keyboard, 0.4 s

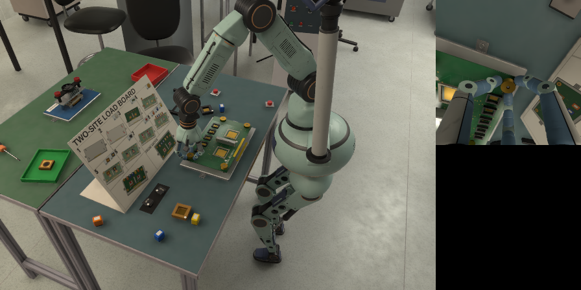R -98 939 948, 0 100 0, -85 0 53, 27, tips 0 -21 147, 18 10 147, -19 11 147. Base. Camera 987, 0 68 73, 100 -1 0

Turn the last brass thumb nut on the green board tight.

> x22 thumb 0 17 -9 index -21 -12 -14 middle 20 -12 -13
